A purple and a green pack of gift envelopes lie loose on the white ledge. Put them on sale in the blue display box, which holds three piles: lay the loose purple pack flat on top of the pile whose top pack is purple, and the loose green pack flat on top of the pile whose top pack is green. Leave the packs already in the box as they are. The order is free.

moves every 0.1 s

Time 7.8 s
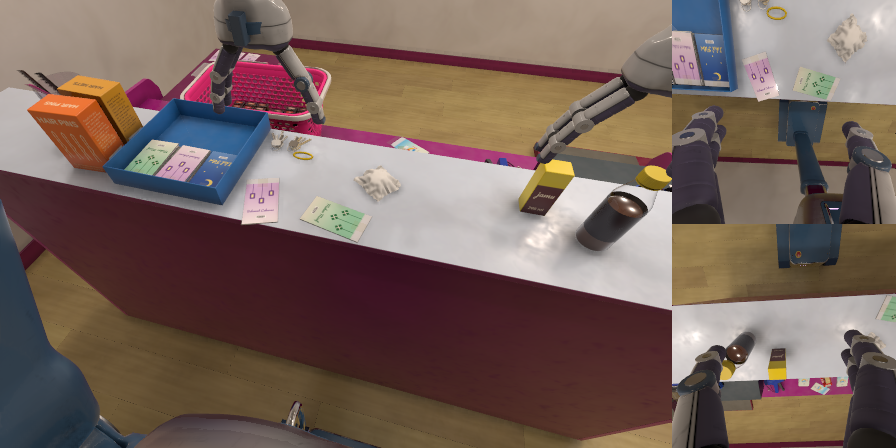C551 R583563329501600500403501526126t500425646i512574647m488574647e560495245 L474563358500600500597500474126t500575645i512426647m488426647e451495274

R499500497 L499500497t500499500
R499498498 L499498498t500502498
Lt500489504
L500499498t500478507
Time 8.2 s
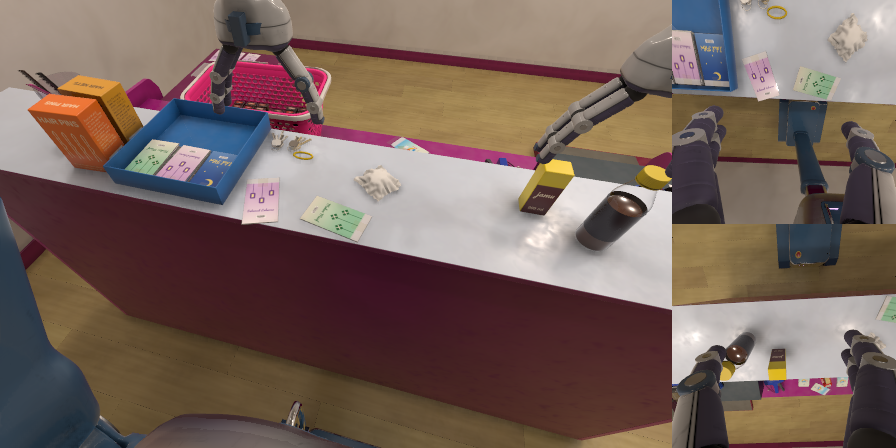C551 R582563329500600500403501526126t500425646i512574647m488574647e560495245 L474563358500600500597500474126t500574645i512426647m488426647e451495275

Lt500477507
R500499497
Lt500492501
Lt500494500
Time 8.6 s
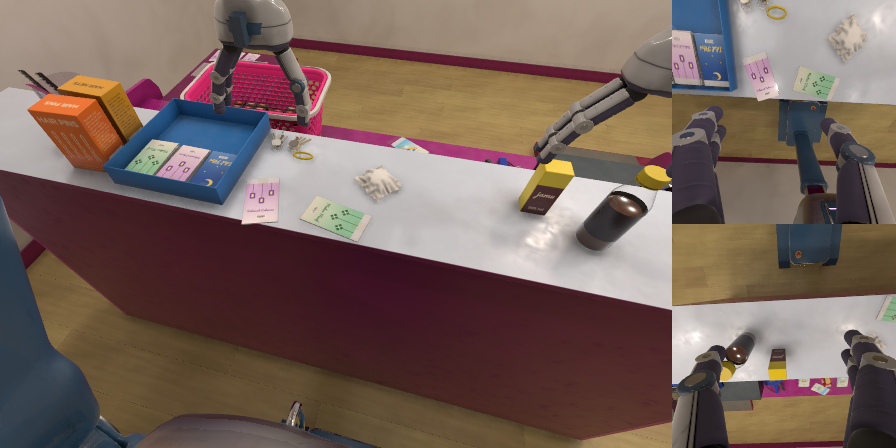C551 R583563329500600500403501525126t500425646i512574647m488574647e560495245 L474563358500600500597500474109t500552652i512426647m488426647e451495274

R499499498 Lt500495500
Lt500495500
Lt500495499
Lt500495499
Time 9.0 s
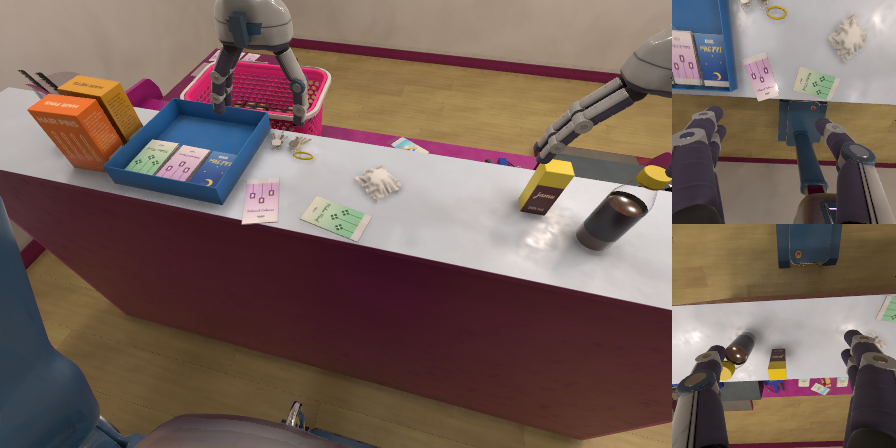C551 R582563329500600500403501526126t500425646i512574647m488574647e560495245 L474563358500600500597500474103t500546652i512426647m488426647e451495274

Lt500495499
Lt500494499
Lt500494499
Lt500494498
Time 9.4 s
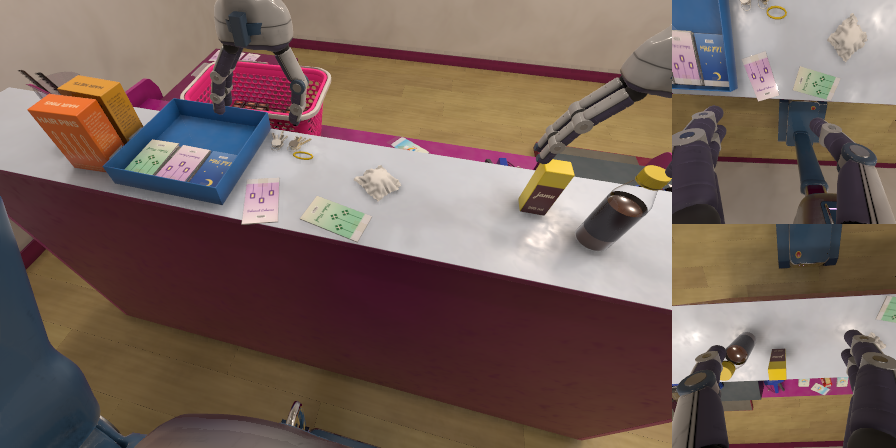C551 R582563329500600500403501525126t500425646i512574647m488574647e560495245 L474563358500600500597500474095t500538650i512426647m488426647e451495274

L499499496t500494498
Lt500494498
L499498496t500494498
Lt500494498
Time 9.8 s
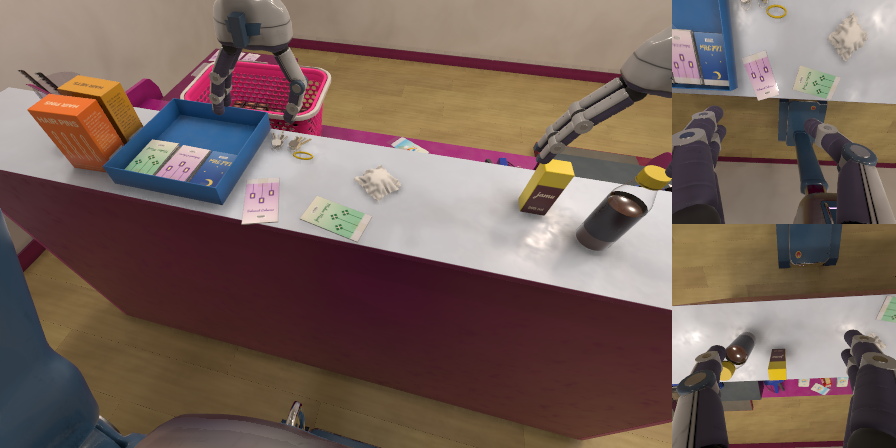C551 R582563329500600500403501525126t500425646i512574647m488574647e560495245 L474563357500600500597500474088t500531648i512426647m488426647e451495274

Lt500494497
L500500499t500494497
L501505500502499498500t500495497
L502513500503499495500
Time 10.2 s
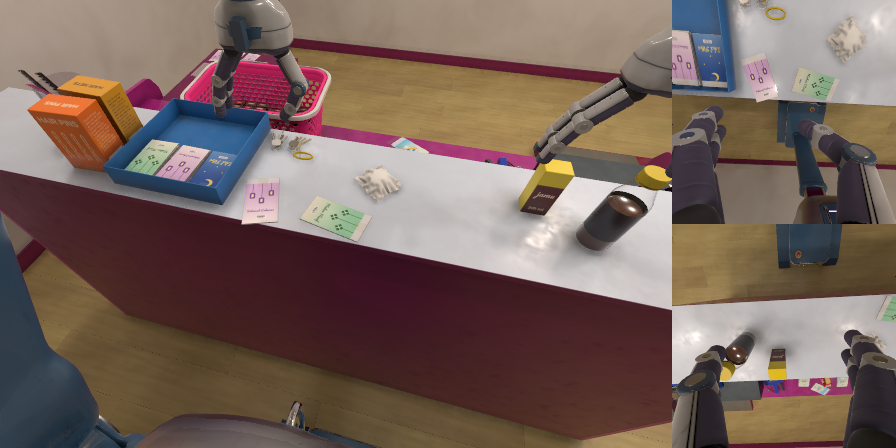C551 R582563329500600500403501525126t500425646i512574647m488574647e560495245 L474565358502600501597498475081t500524644i512426647m488426647e451495274

L503524502506498491500
L505534505508497488500
L507542506510496485500t500501501
L508545507511495484500
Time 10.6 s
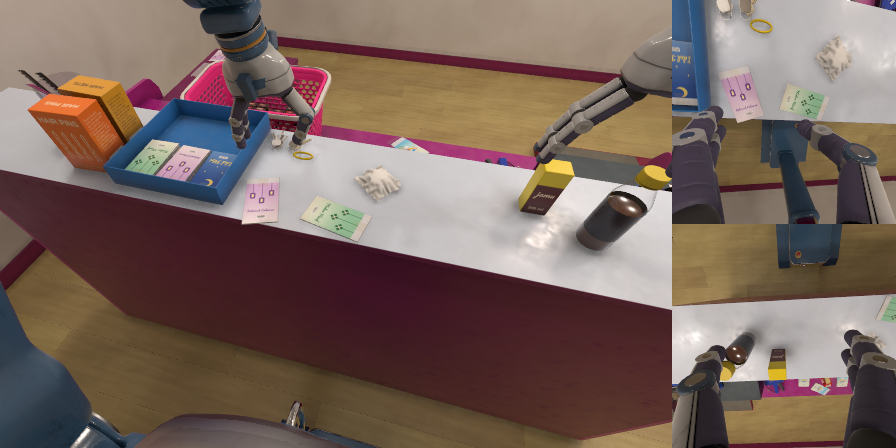C551 R582563329500600500403500525126t500425646i512574647m488574647e560495245 L477578360517598511596486478080t500523644i512426647m488426647e445495274

L508544507511496485500
L506539506510496486500t500501500
L504529504507497490500
L502517502505498494500
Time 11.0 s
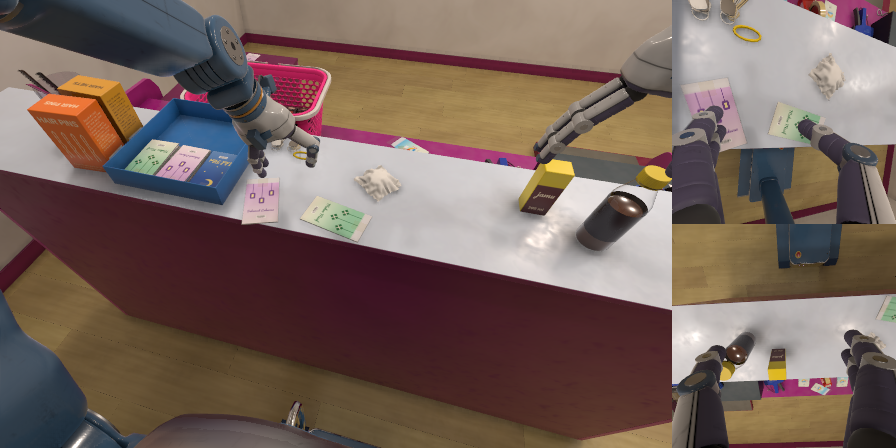C551 R583563329500600500403501525126t500425646i512574647m488574647e560495245 L481595364535590525593469480082t500525645i512426647m488426647e438497278

L501508500503499497500
hold
L499499498
hold
hold
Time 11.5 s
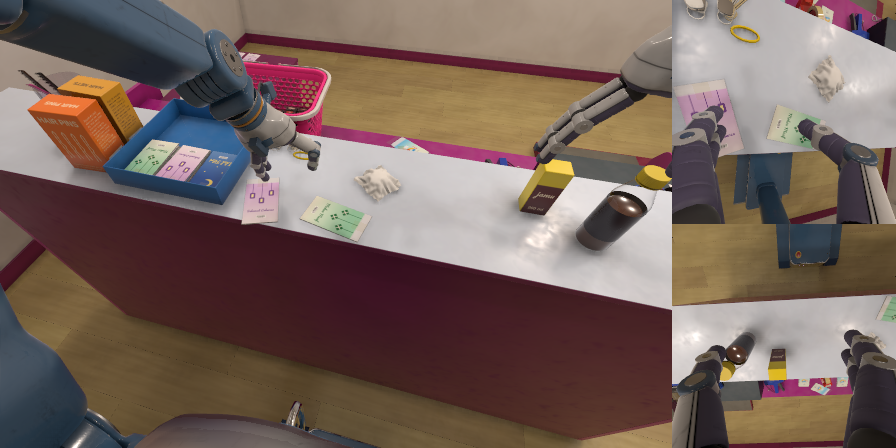C551 R582563329500600500403501525126t500425646i512574647m488574647e560495245 L481597365537589527593468480082t500525645i512426647m488426647e437498280

hold
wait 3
L498498498
hold
hold
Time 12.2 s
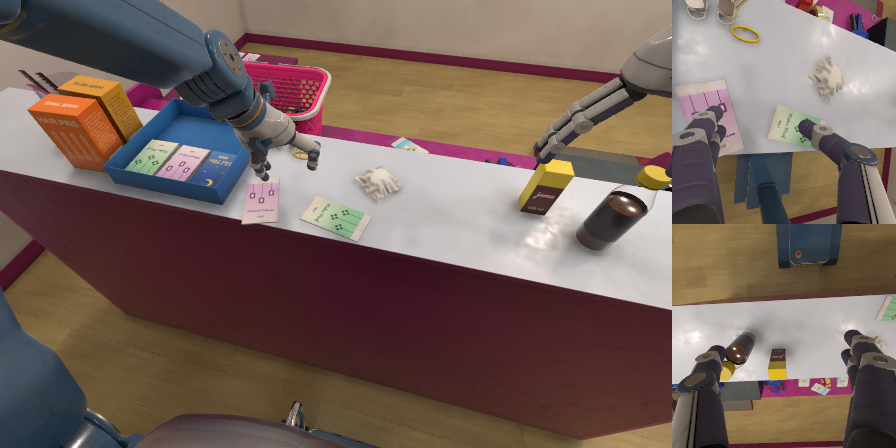C551 R582563329501600500403501525126t500425646i512574647m488574647e560495245 L481597364537589527593468480082t500525645i512426647m488426647e437498280

hold
L498501506
L497505514
L496511526
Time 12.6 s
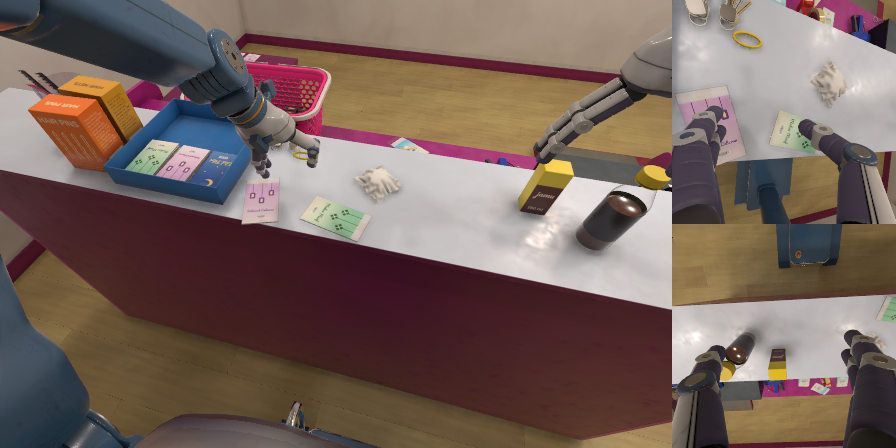C551 R582563329500600500403500525126t500425646i512574647m488574647e560495246 L481598369537589527592468480082t500525645i512426647m488426647e437499283

L496516536
L495520538
L496521532
L497520520
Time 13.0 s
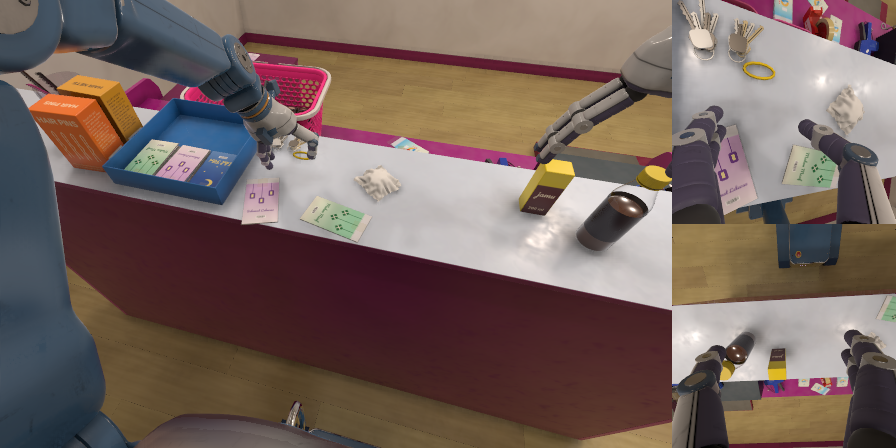C551 R582563329500600500403501525126t500425646i512574647m488574647e560495245 L479607384537589526592468480082t500525645i512426647m488426647e439509296

L498518507
L499513497
L500508490
L503503483501499501500
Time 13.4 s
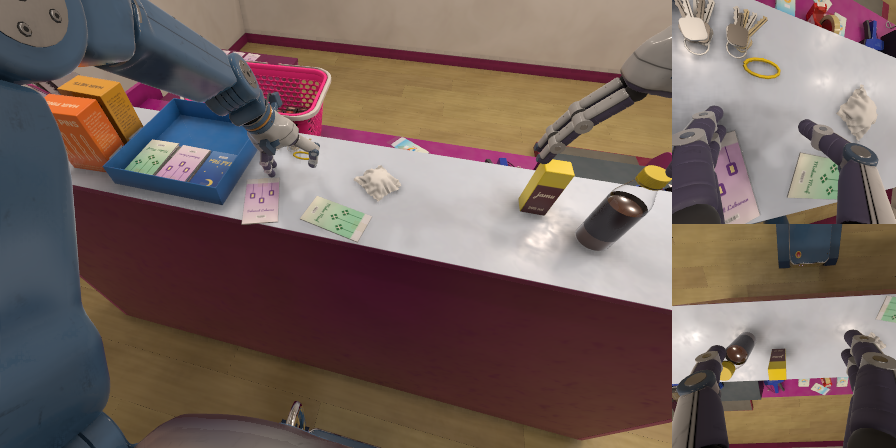C551 R582563329501600500403501525126t500425646i512574647m488574647e560495245 L480613383537589527593468480082t500525645i512426647m488426647e440512299

L506501478500499502500
L509500473500499502500
L510500473500499502500
L507500478500499502500
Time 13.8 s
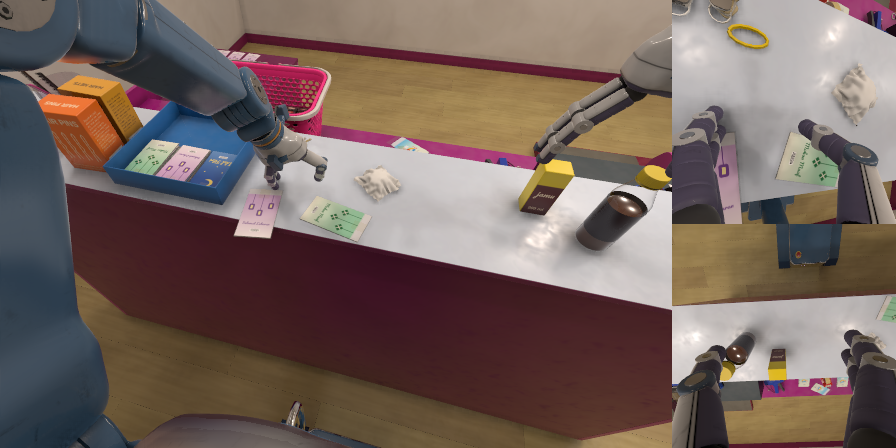C551 R582563329501600500403501525126t500425646i512574647m488574647e560495245 L483613375534590528594471481082t500525645i512426647m488426646e444507294

L504499486
L501496493
L499492496500500500500
L496488493499500502500
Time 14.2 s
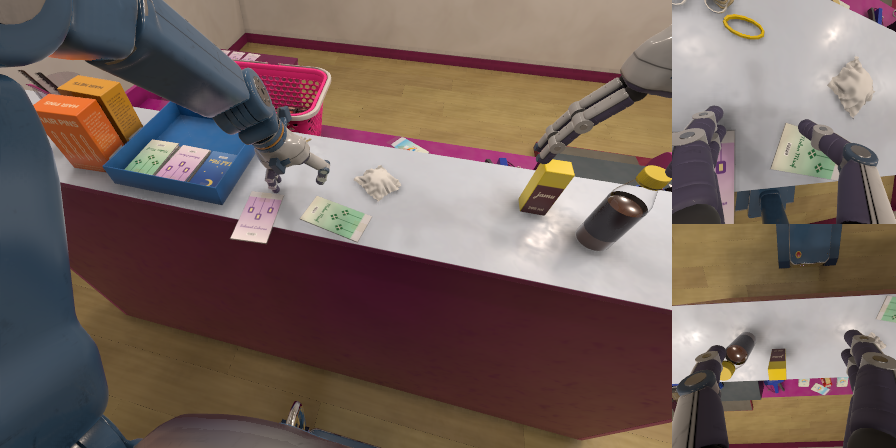C551 R582563329501600500403501525126t500425646i512574647m488574647e560495245 L484611371532590528594472481082t500525645i512426647m488426646e446504291

L492486488498500503500
L486490479497501506500
L479496472495501509500
L475501467493501511500
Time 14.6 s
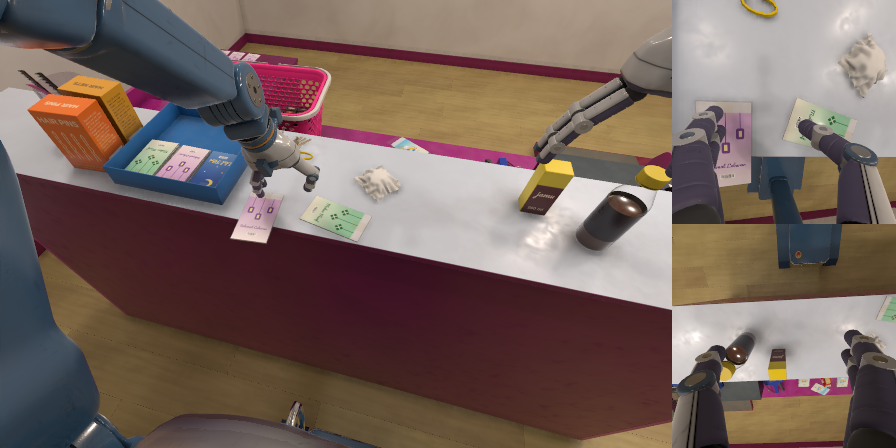C551 R582563329500600500403500525126t500425646i512574647m488574647e560495245 L477609362523595523596481482082t500525645i512426647m488426646e444500285

L473504465493501512500
L474505465493501512500
L477504469494500511500
L482502477496500508500
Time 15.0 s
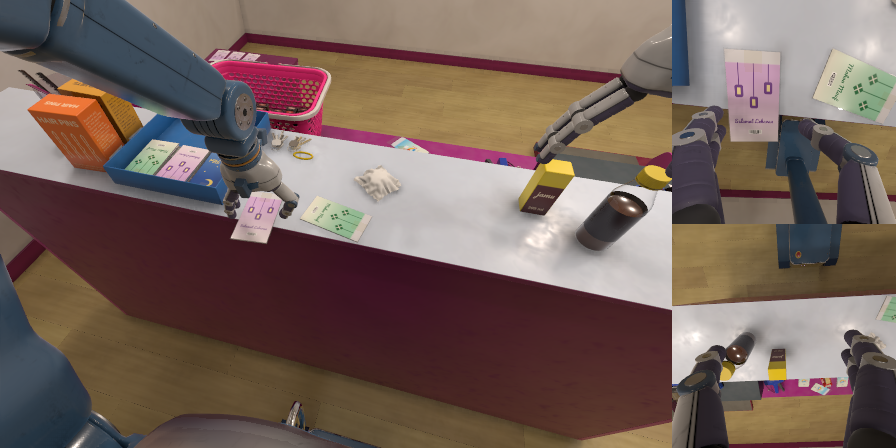C551 R582563329500600500403501526126t500425646i512574647m488574647e560495245 L467611348508599514598494482082t500525645i512426647m488426646e441497279

L488501485497500506500
L493500492498500503500
L497500496
hold
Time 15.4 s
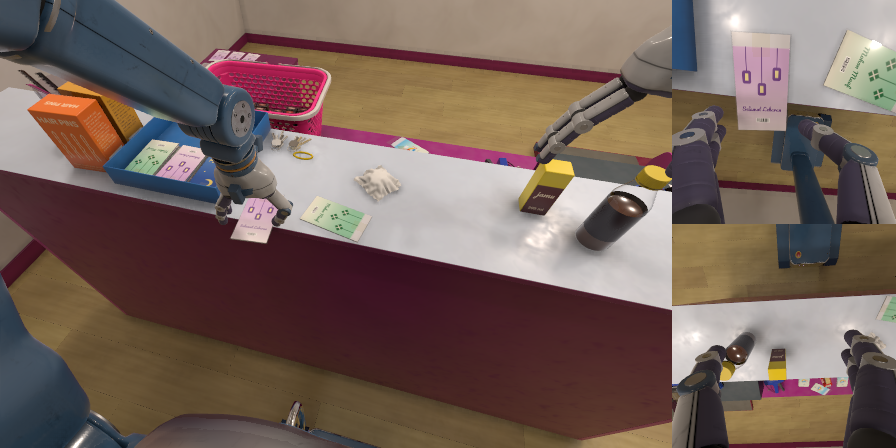C551 R582563329500600500403501525126t500425646i512574647m488574647e560495245 L465611346505599512598497482082t500525645i512426647m488426646e441497278

hold
L498499498
hold
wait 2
L499502498t500498499
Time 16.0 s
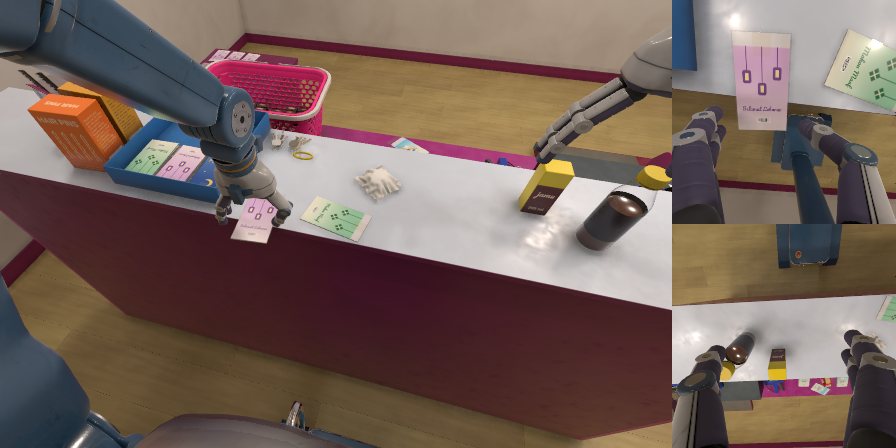C551 R582563329501600500403501525126t500425646i512574647m488574647e560495245 L465612346505599512598497482082t500525645i512426647m488426646e441497278

L498506498
L498512499t500498499
L497516500500499500500
L497517499
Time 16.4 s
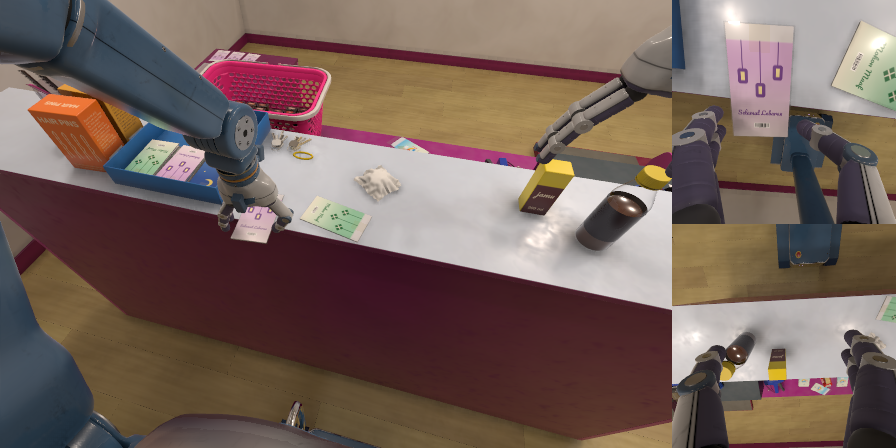C551 R582563329500600500403501525126t500425646i512574647m488574647e560495245 L464617346505599511598497482080t500523644i512426647m488426646e441499282

L498514499
L498510498
L498505498
hold
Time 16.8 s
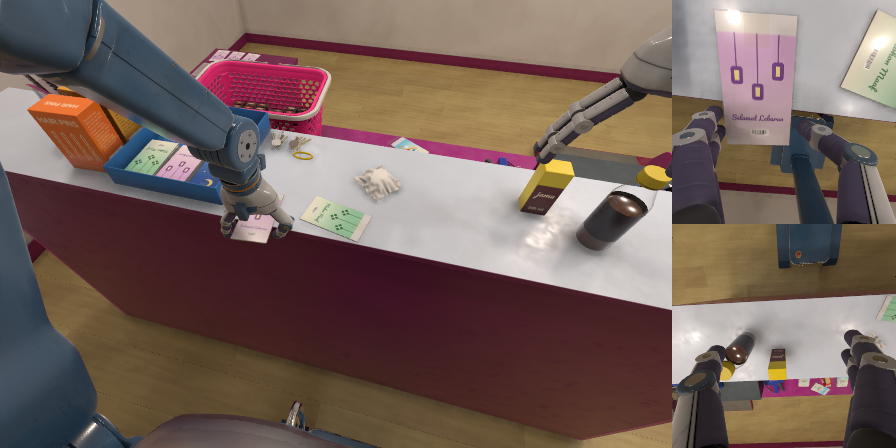C551 R582563329500600500403501525126t500425646i512574647m488574647e560495245 L464622346505599511598497482080t500523644i512426647m488426646e442500285

hold
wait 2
Lt500496501
Lt500494499
Lt500494499
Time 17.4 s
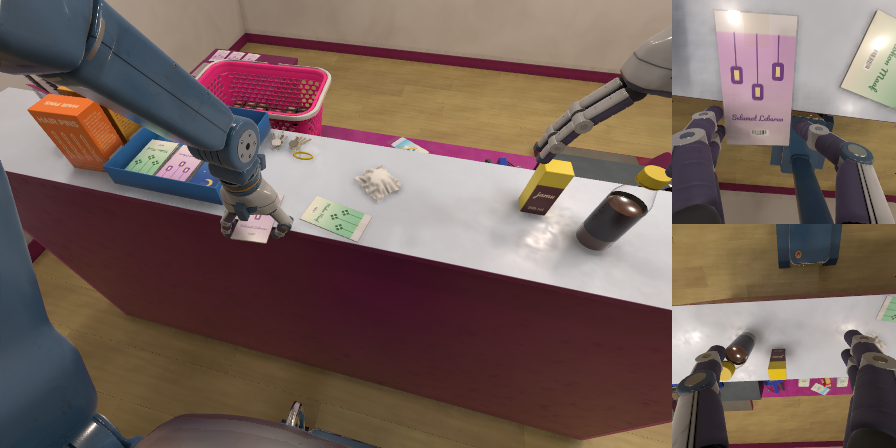C551 R582563329500600500403501525126t500425646i512574647m488574647e560495245 L464622346505599511598497482077t500520644i512426647m488426646e442501285

Lt500493498
Lt500494499
Lt500494499
Lt500494499
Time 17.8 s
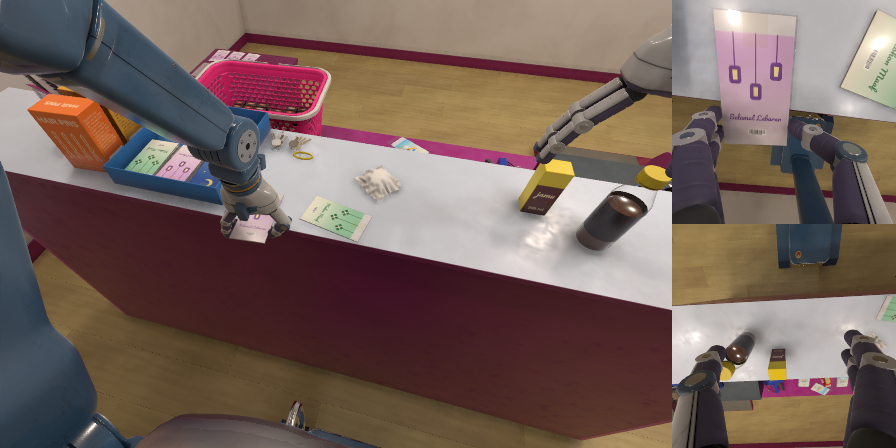C551 R582563329500600500403501525126t500425646i512574647m488574647e560495245 L464622346505599511598497482070t500513642i512426647m488426646e442501285

Lt500494499
Lt500494498
Lt500493498m500502501
Lt500493497i500502501m500504502
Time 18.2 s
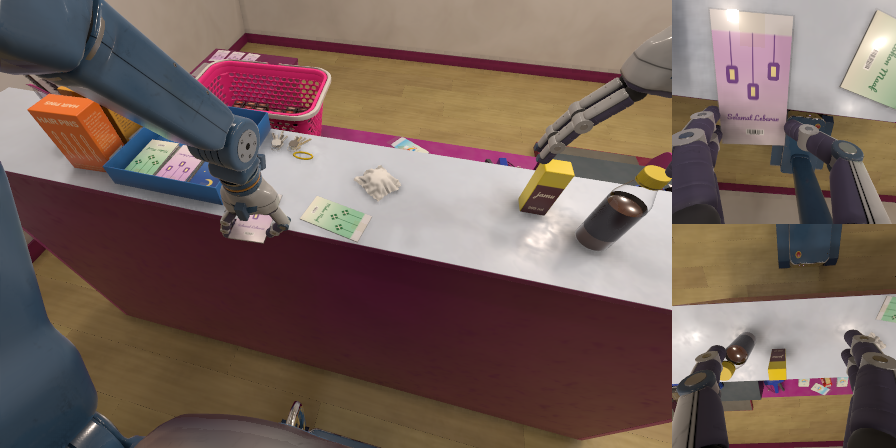C551 R582563329500600500403501525126t500425646i512574647m488574647e560495245 L464621346505599511598497482067t500508642i512424646m488424646e442501285

Lt500492496i500503501m500506502
Li500505502
Lt500493497i500507503m500507503
Lt500496500i500501500m500499500
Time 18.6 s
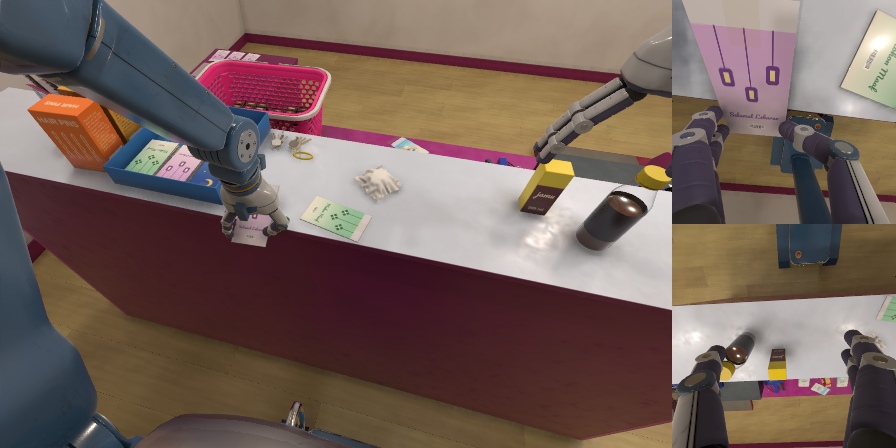C551 R582563329500600500403501525126t500425646i512574647m488574647e560495245 L464621346505599511598497482058t500503639i512426647m488429648e442500285

L497500499t500497501m500497499
Lt500497501
Lt500496500i500502501
Lt500494498i500503502
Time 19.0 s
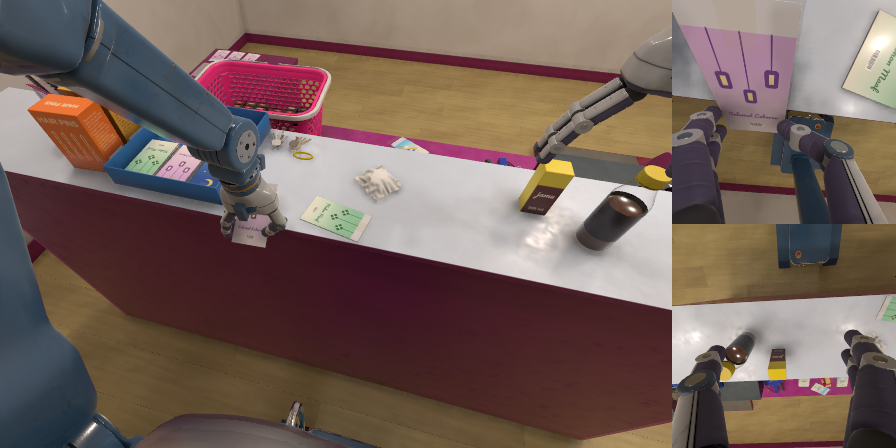C551 R582563329501600500403501525126t500425646i512574647m488574647e560495245 L464622346505599511598497482058t500501641i512425646m488426647e441501285

Lt500493496
L499498498t500491494
L498496498t500498498i500500499
L498494498i500499499
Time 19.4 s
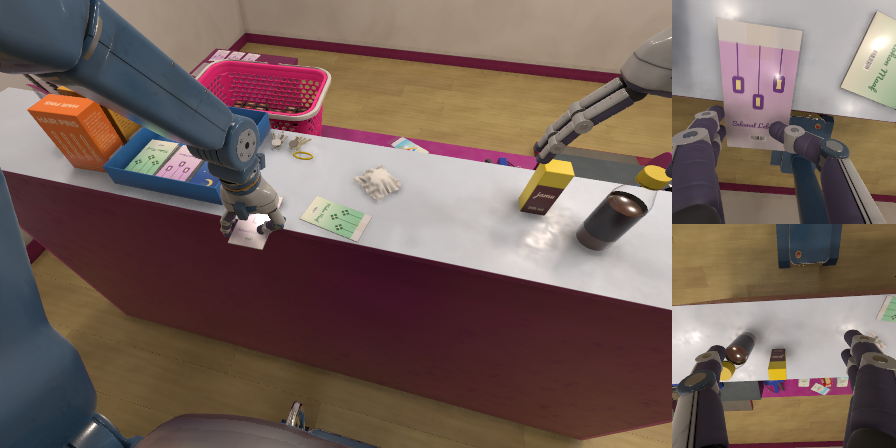C551 R582563329500600500403501525126t500425646i512574647m488574647e560495245 L464621346505599512598497482050t500494637i512428647m488426647e441500285

L498492498
L498491498
L498492498
L498494499t500501500
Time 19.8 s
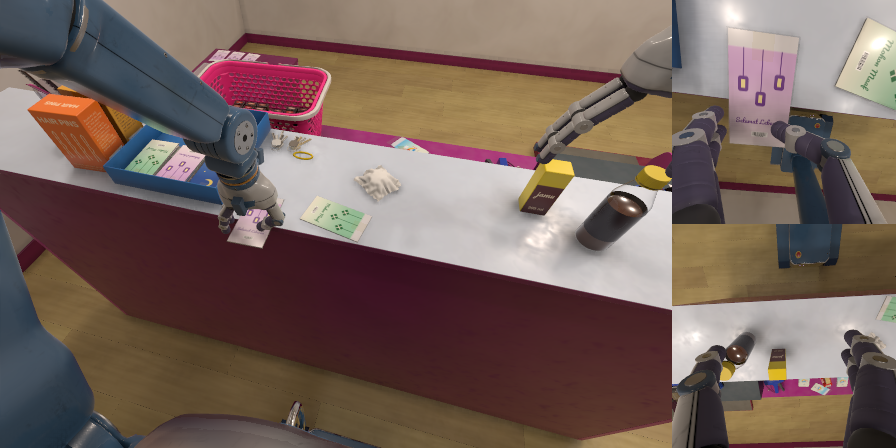C551 R582563329500600500403501525126t500425646i512574647m488574647e560495245 L464618346505599512598497482052t500495638i512427647m488426647e441499283

hold
hold
hold
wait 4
Lt500509505
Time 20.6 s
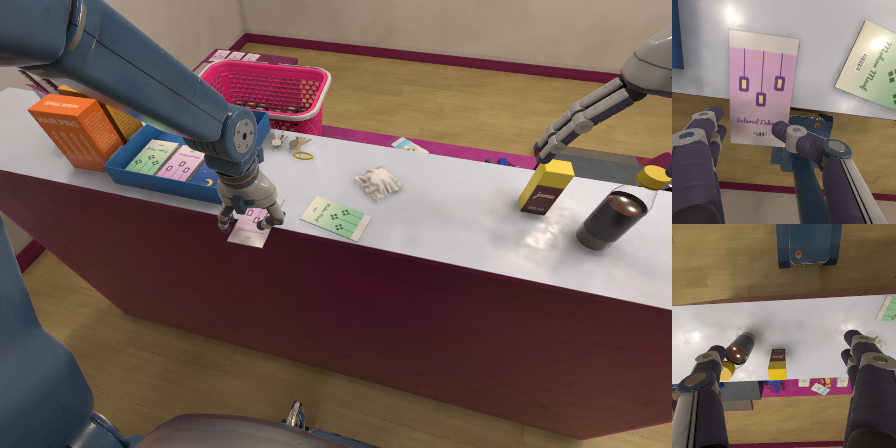C551 R582563329500600500403501525126t500425646i512574647m488574647e560495245 L464618346505599511598497482053t500496638i512427647m488426647e441499283

L499499498
hold
Lt500507502
Lt500506501
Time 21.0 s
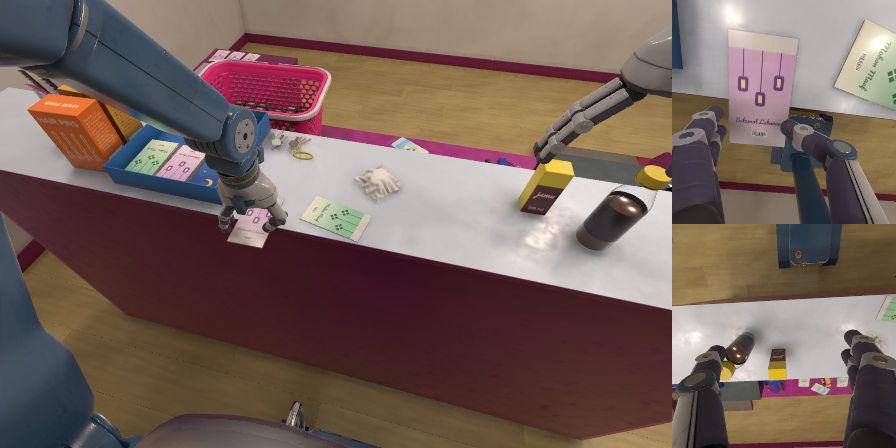C551 R582563329500600500403501525126t500425646i512574647m488574647e560495245 L464618346505599511598497482063t500506643i512427647m488426647e441499283

Lt500506501
Lt500506501
Lt500506501
Lt500506501
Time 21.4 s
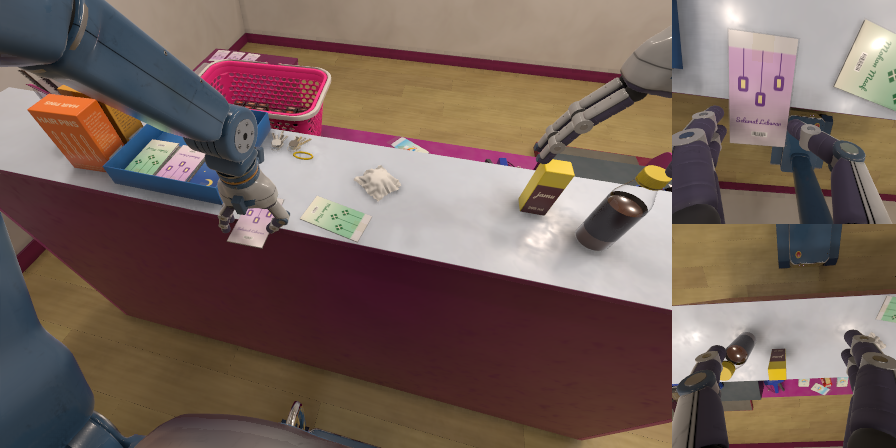C551 R582563329501600500403501525126t500425646i512574647m488574647e560495245 L464618346505599511598497482070t500513644i512427647m488426647e441499283

Lt500506501
Lt500506501
Lt500506501
Lt500506500
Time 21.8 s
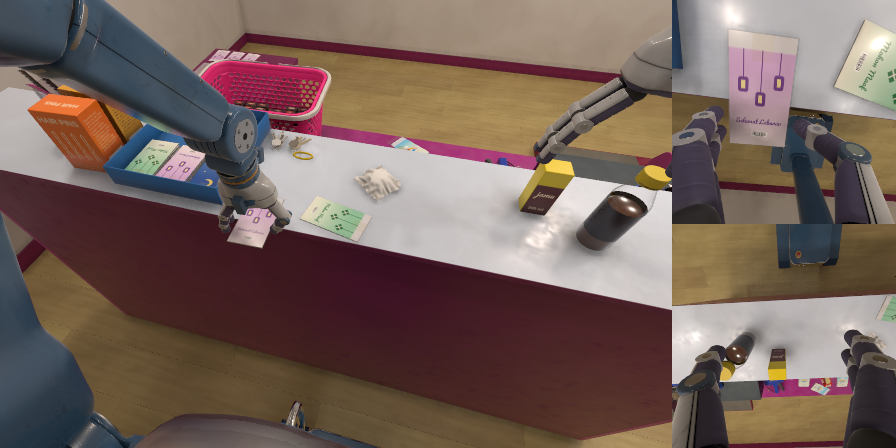C551 R582563329500600500403501525126t500425646i512574647m488574647e560495245 L464618346505599511598497482077t500520645i512427647m488426647e441499283

hold
hold
hold
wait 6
L496501496500502500500
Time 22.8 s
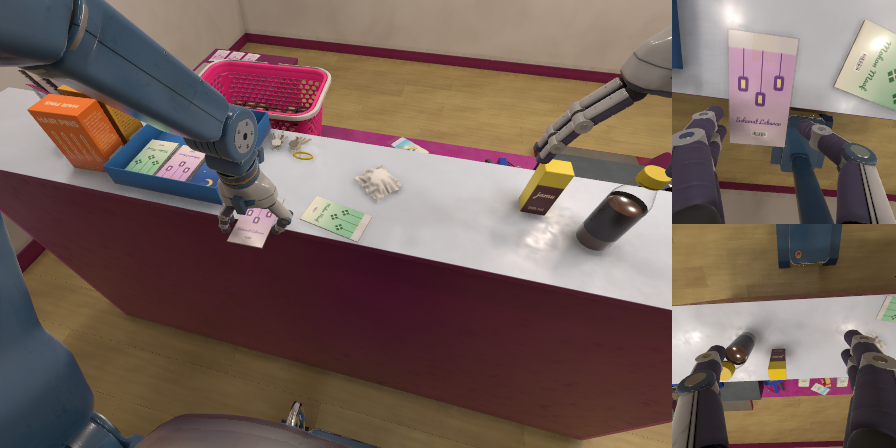C551 R582563329500600500403501525126t500425646i512574647m488574647e560495245 L464618346505599511598497482080t500523644i512427647m488426647e441499283

L495503494500504500500
L494507494500504500500
L494509494500503501500
L496509495500502501500t500499500
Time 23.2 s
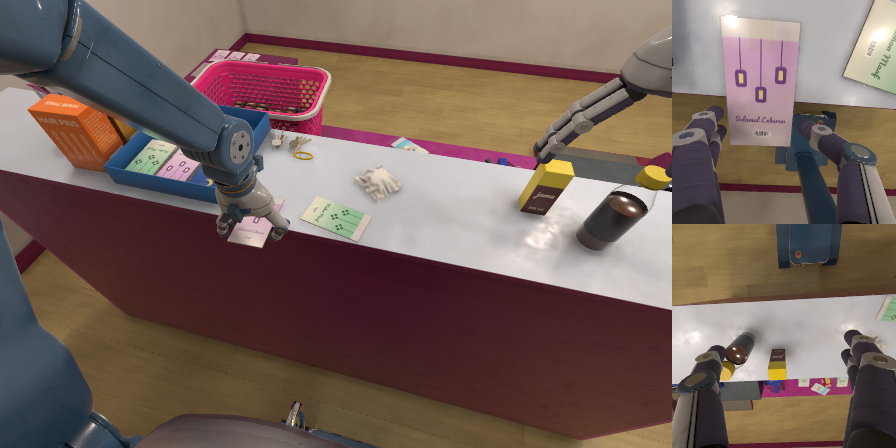C551 R583563329501600500403501525126t500425646i512574647m488574647e560495245 L463621344505599511597497477080t500523644i512427647m488426647e439500284

L497506497
hold
hold
hold
Lt500496501
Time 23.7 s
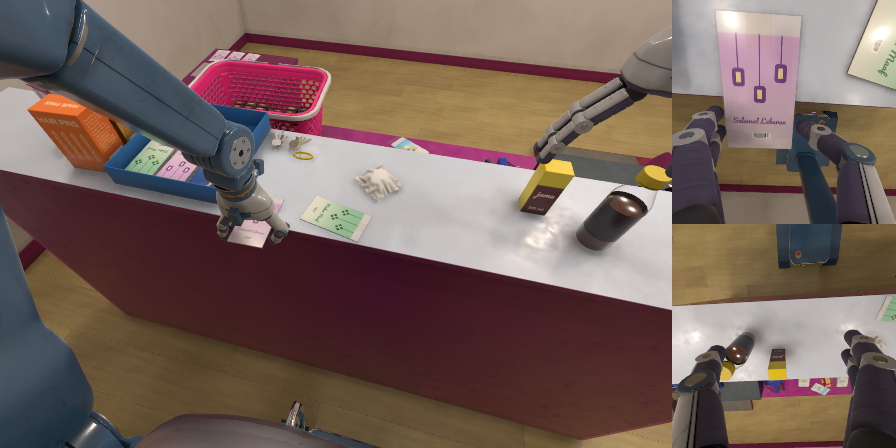C551 R582563329501600500403501525126t500425646i512574647m488574647e560495245 L463622344505599511597498476079t500522644i512427647m488426647e439501285

Lt500493499
Lt500492498
Lt500492498
Lt500492498
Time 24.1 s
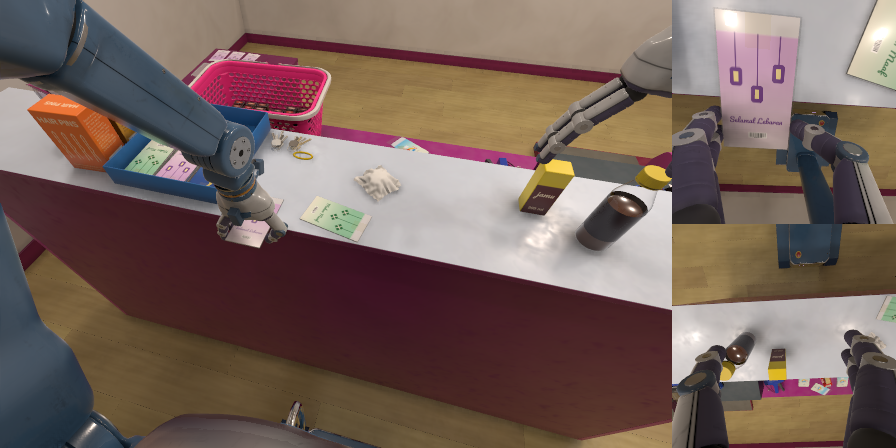C551 R582563329500600500403501525126t500425646i512574647m488574647e560495245 L462622344505599511597498476070t500514643i512427647m488426647e439501285

Lt500493498
Lt500492497
Lt500492497
Lt500492497i500501501m500503501
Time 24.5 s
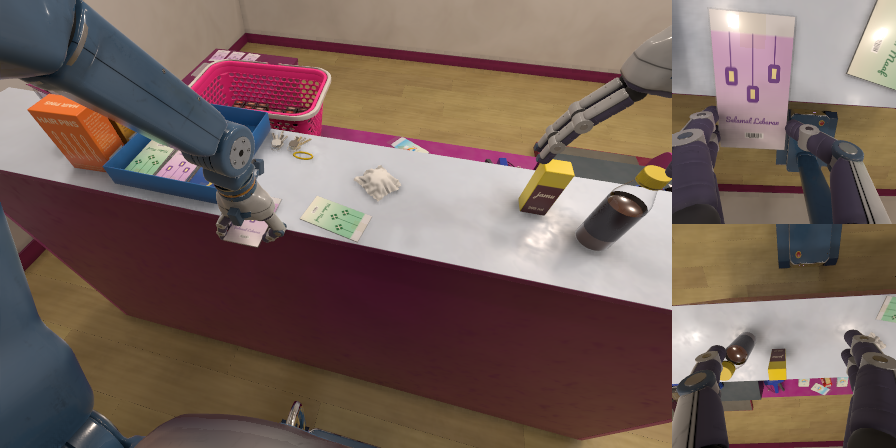C551 R582563329500600500403501525126t500425646i512574647m488574647e560495245 L463622344505599511597498476068t500509642i512424646m488423645e439501285

Lt500492497i500503502m500506503
Lm500507503
Lt500492497i500506503
hold
L498496498
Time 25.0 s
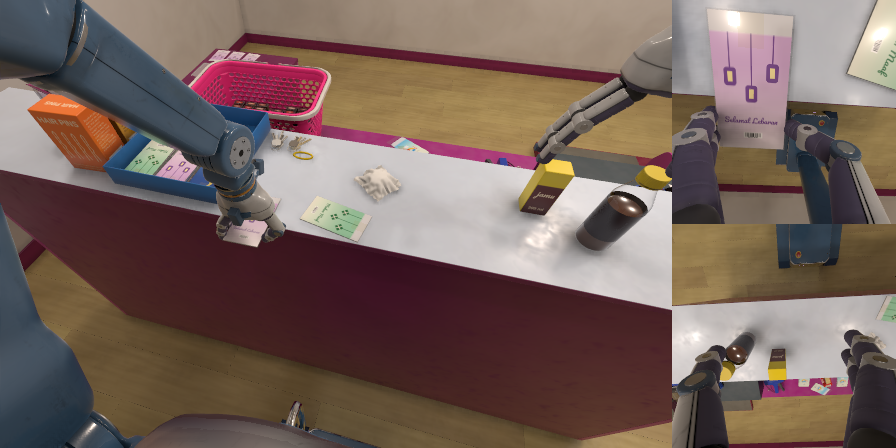C551 R582563329501600500403501525126t500425646i512574647m488574647e560495245 L463622344505599511597498476068t500508642i512423646m488423645e439501285

L498491499
L499482502
L500473506
L501466511
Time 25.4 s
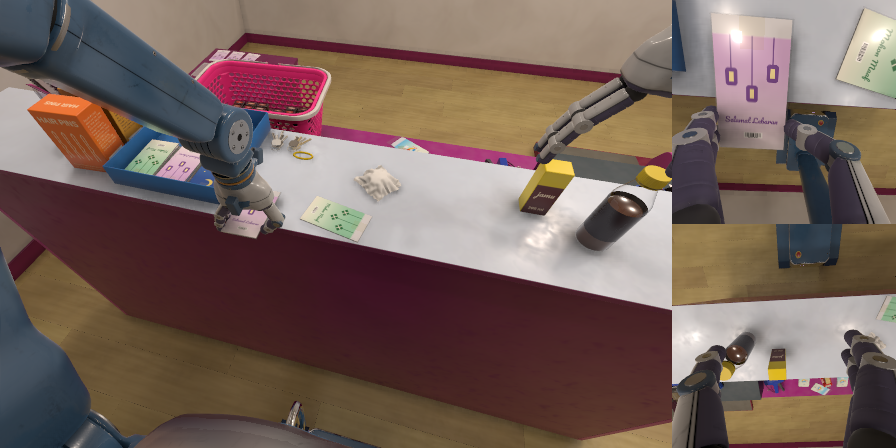C551 R582563329501600500403501525126t500425646i512574647m488574647e560495245 L463616345505599511597498476067t500508642i512423646m488423645e439498281

L499463516
L491467520499500500500
L480475522498500500500
L466486524497500501500
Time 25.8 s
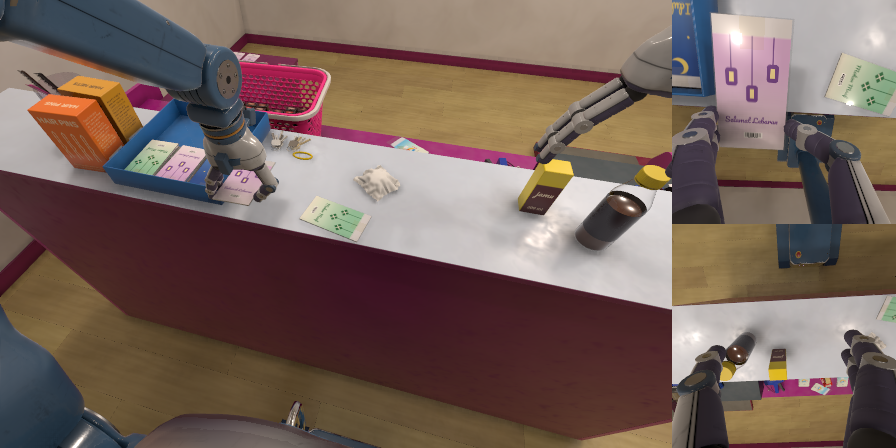C551 R582563329500600500403500525126t500425646i512574647m488574647e560495246 L461604353505599510597498476067t500508642i512423646m488423645e433498280

L456494525496500502500
L451497525496500502500
L451497524496500502500
L451497523496500502500
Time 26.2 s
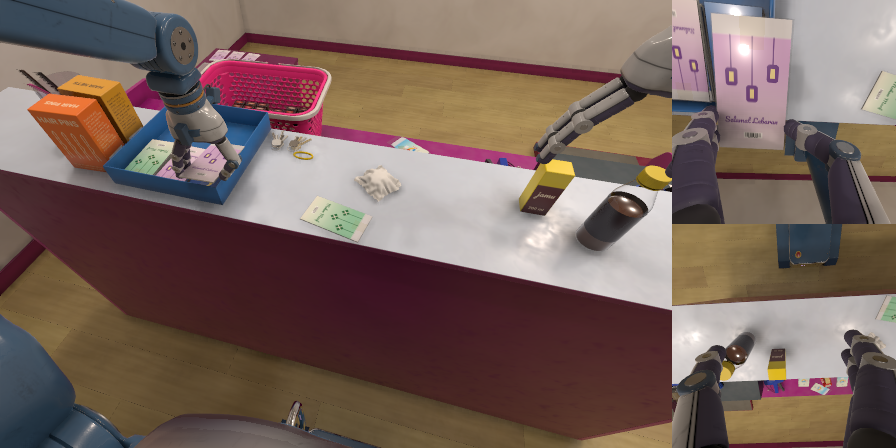C551 R583563329500600500403501525126t500425646i512574647m488574647e560495245 L444601364504600504597497476067t500508642i512423646m488423645e419506287

L451497523496501503500
L453497522496501503500
L458498520496500503500
L469498513
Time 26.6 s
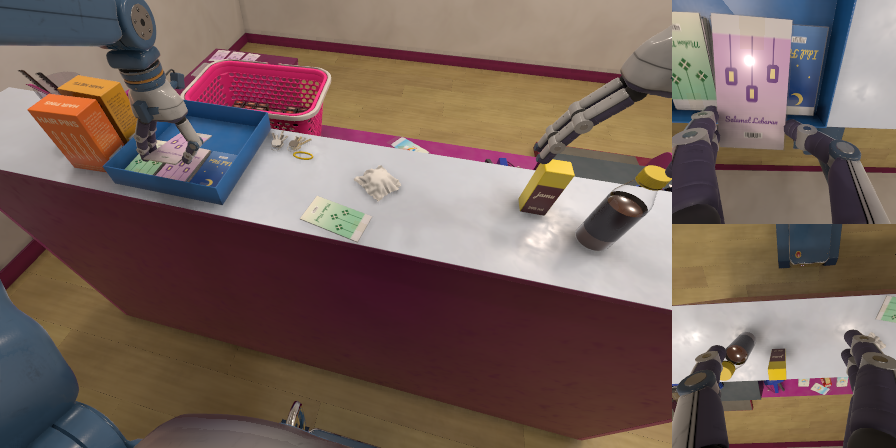C551 R583563329500600500403500525126t500425646i512574647m488574647e560495245 L423600376502600497597498475067t500508642i512423646m488423645e413516296

L481499506499500502500
L490498501
hold
hold
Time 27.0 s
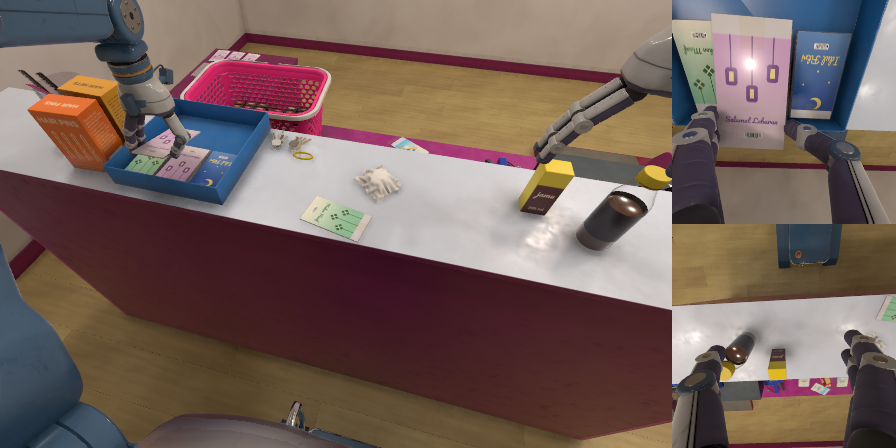C551 R582563329500600500403500525126t500425646i512574647m488574647e560495245 L418599379500600496597498474067t500508642i512423646m488423645e413518298

hold
hold
hold
L498499496
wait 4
L499499496
